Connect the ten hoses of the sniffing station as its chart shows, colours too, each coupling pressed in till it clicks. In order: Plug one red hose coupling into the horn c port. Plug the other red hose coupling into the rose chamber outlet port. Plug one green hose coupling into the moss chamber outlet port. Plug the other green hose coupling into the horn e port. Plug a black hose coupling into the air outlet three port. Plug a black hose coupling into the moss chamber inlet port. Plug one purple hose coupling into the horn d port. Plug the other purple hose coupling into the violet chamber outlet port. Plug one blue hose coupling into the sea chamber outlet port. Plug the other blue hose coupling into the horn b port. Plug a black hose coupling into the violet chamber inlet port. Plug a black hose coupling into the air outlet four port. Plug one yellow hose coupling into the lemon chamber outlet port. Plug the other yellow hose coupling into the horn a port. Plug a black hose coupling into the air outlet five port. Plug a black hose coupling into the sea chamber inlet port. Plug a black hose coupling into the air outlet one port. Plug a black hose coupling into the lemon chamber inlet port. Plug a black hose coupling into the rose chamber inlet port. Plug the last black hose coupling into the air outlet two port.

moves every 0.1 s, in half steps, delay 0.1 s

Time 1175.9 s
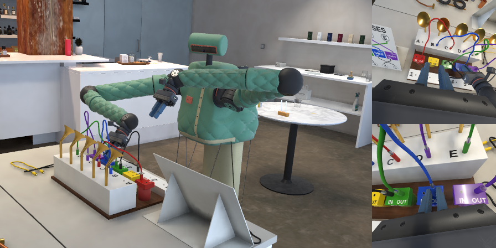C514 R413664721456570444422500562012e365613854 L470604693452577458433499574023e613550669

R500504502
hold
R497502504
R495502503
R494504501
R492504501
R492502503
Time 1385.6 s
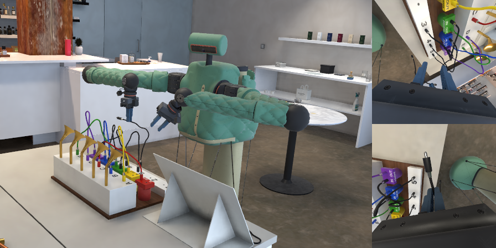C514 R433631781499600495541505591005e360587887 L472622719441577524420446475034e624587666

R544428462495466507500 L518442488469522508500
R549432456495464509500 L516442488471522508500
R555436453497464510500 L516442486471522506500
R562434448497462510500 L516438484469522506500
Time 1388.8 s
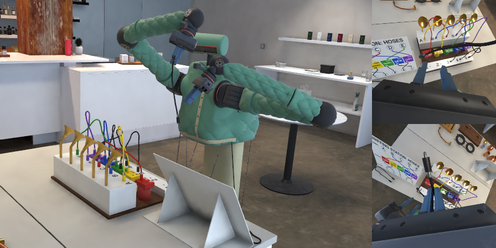C514 R490541675465586464407465508005e428521789 L507583686438576481470500595034e657585684

hold
R502496502
hold
hold
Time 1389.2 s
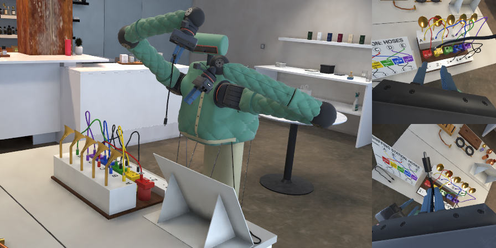C514 R490540674464586463407464507005e430520789 L507583686438576481470500595034e657585684

hold
hold
R501496506
hold
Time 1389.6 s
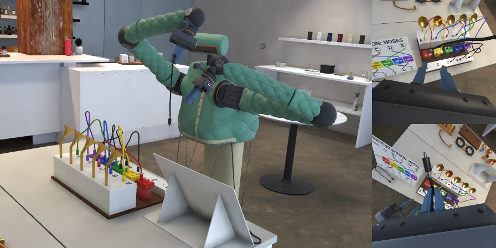C514 R491540673464586463407464507005e430520788 L507583686438576481470500595034e657585684

hold
hold
hold
hold
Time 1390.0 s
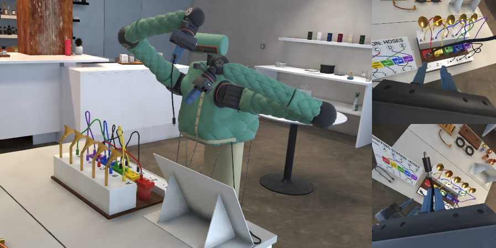C514 R491540674464586463407464507005e430520789 L507583686438576481470500595034e657585684

hold
hold
hold
hold
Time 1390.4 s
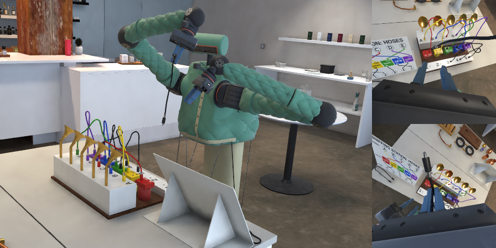C514 R491540674464586463407464507005e430520789 L507583686438576481470500595034e657585684

hold
hold
hold
hold
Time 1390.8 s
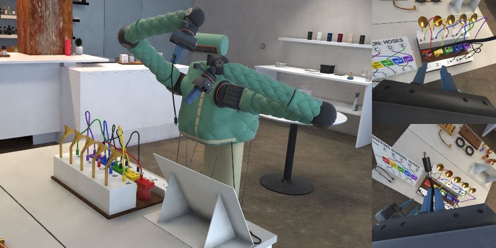C514 R491540674464586463407464507005e430520789 L507583686438576481470500595034e657585684

hold
hold
hold
hold
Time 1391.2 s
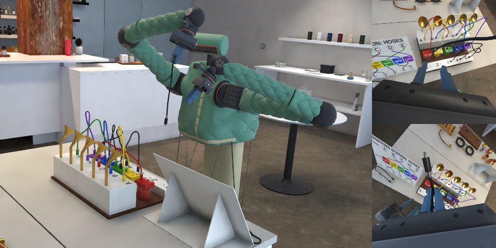C514 R491540674464586463407464507005e430520789 L507583686438576481470500595034e657585684

hold
hold
hold
hold
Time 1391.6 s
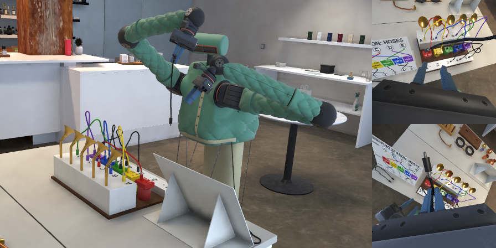C514 R491540674464586463407464507005e430520789 L507583686438576481470500595034e657585684

hold
hold
hold
hold
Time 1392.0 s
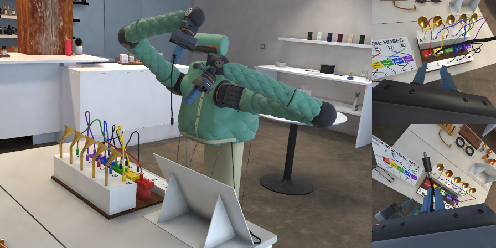C514 R491540674464586463407464507005e430520789 L507583686438576481470500595034e657585684

hold
hold
hold
hold
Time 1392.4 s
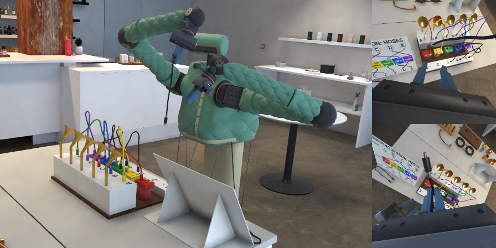C514 R491540674464586463407464507005e430520789 L507583686438576481470500595034e657585684

hold
hold
hold
hold
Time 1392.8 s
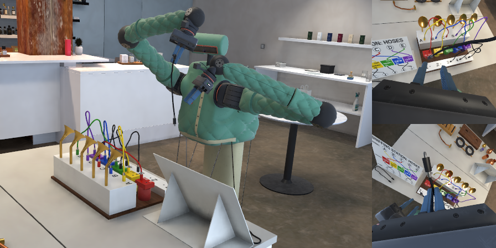C514 R491540674464586463407464507005e430520789 L507583686438576481470500595034e657585684

hold
hold
hold
hold
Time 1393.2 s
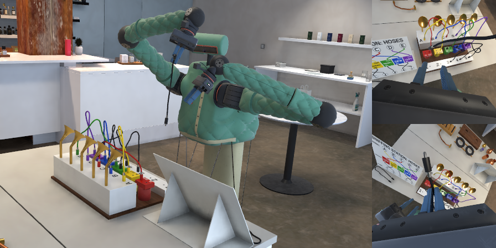C514 R491540674464586463407464507005e430520789 L507583686438576481470500595034e657585684

hold
hold
hold
hold
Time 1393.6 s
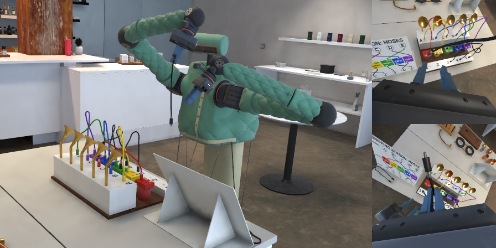C514 R491540674464586463407464507005e430520789 L507583686438576481470500595034e657585684

hold
hold
hold
hold
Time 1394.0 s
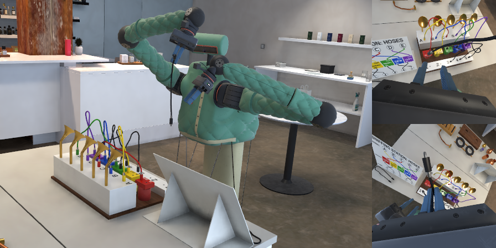C514 R491540674464586463407464507005e430520789 L507583686438576481470500595034e657585684

hold
hold
hold
hold
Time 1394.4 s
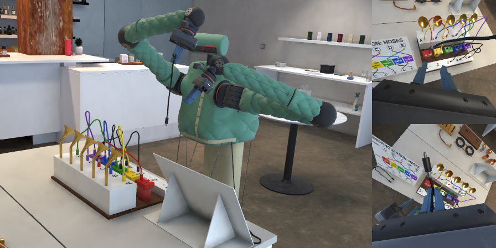C514 R491540674464586463407464507005e430520789 L507583686438576481470500595034e657585684

hold
hold
hold
hold
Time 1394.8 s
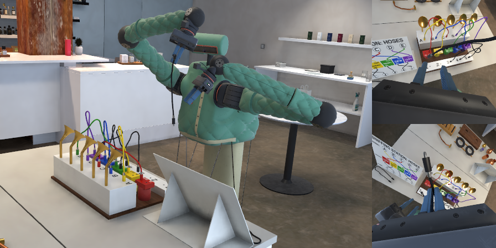C514 R491540674464586463407464507005e430520789 L507583686438576481470500595034e657585684

hold
hold
hold
hold
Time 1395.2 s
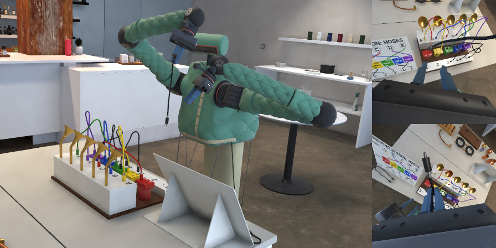C514 R491540674464586463407464507005e430520789 L507583686438576481470500595034e657585684

hold
hold
hold
hold
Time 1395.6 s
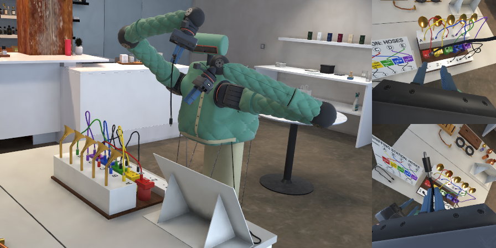C514 R491540674464586463407464507005e430520789 L507583686438576481470500595034e657585684

hold
hold
hold
hold
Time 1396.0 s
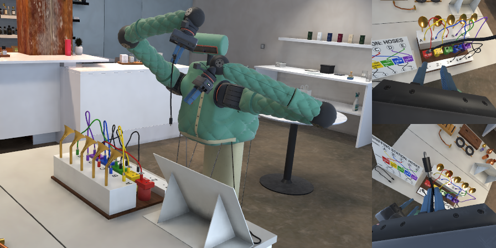C514 R491540674464586463407464507005e430520789 L507583686438576481470500595034e657585684

hold
hold
hold
hold
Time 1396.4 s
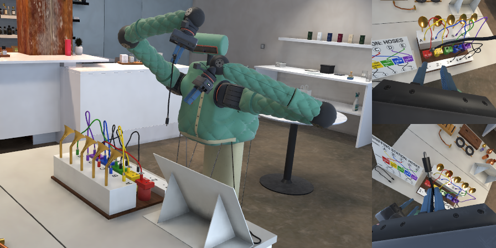C514 R491540674464586463407464507005e430520789 L507583686438576481470500595034e657585684

hold
hold
hold
hold
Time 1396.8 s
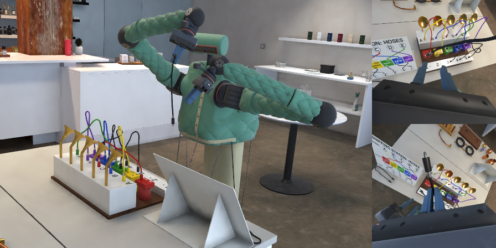C514 R491540674464586463407464507005e430520789 L507583686438576481470500595034e657585684

hold
hold
hold
hold
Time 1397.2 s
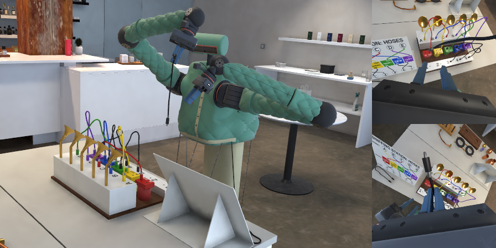C514 R491540674464586463407464507005e430520789 L507583686438576481470500595034e657585684

hold
hold
hold
hold
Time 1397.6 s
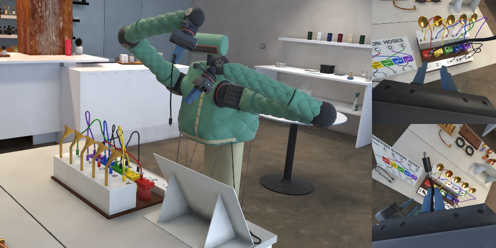C514 R491540674464586463407464507005e430520789 L507583686438576481470500595034e657585684

hold
hold
hold
hold
